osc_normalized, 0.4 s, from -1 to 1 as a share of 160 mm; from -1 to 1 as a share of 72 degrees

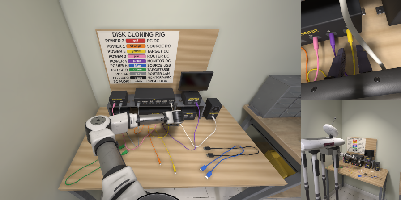R 807 -30 75, 61 11 -79, 18 -98 0, 23. Base. Camera 255 14 672, 78 13 -61, 16 -99 0

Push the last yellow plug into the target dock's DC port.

[-0.364, -0.051, 0.238, -0.003, -0.004, -0.170, 0.58, 0.000, 0.000, 0.000]
